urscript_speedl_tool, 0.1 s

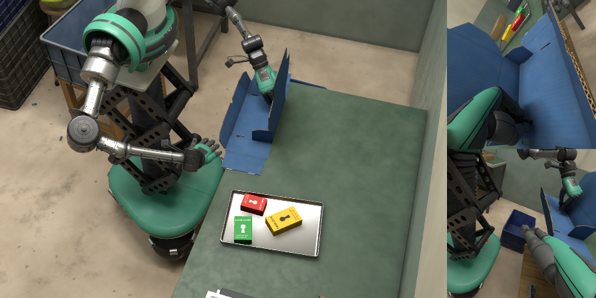R -139 1559 1234, -22 97 14, 48 -2 88, 29, tips 55 104 74, 27 143 97, 5 153 102, -17 144 97, -39 121 88. L 132 1534 1507, 30 95 3, -20 3 98, 0, tips 15 -38 124, 22 -50 126, 2 -48 124, -12 -47 120, -27 -47 109. Base. Camera 2409, -2 77 64, 100 3 0

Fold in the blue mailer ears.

speedl(in_tool([-0.195, 0.065, -0.133, 0.45, -0.50, -0.22]), a=5) # right
rq_move(175) # right
set_thumb([0.000, 0.000, 0.000]) # right
set_index([0.000, 0.000, 0.000]) # right
set_middle([0.000, 0.000, 0.000]) # right
set_ring([0.000, 0.000, 0.000]) # right
set_little([0.010, -0.030, 0.040]) # right
speedl(in_tool([0.000, 0.000, 0.000, 0.00, 0.00, 0.00]), a=5) # left
rq_move(255) # left
set_thumb([0.000, 0.000, 0.000]) # left
set_index([0.000, 0.000, 0.000]) # left
set_middle([0.000, 0.000, 0.000]) # left
set_ring([0.000, 0.000, 0.000]) # left
set_little([0.000, 0.000, 0.000]) # left
set_base([0.000, 0.000, 0.00])
